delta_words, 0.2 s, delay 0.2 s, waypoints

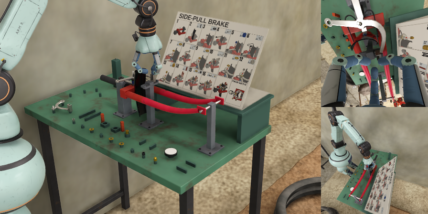R -54 618 1576, 4 100 4, 100 -4 6, 19, tips 0 -18 132, 15 9 133, -15 8 132. Base. Camera 826, -1 43 90, 100 3 0

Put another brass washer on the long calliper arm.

R left 80 up 11 near 26 tipnear 1 ccw 12 tipleft 1 open 1t500500500i500500500m500500500 B500500500
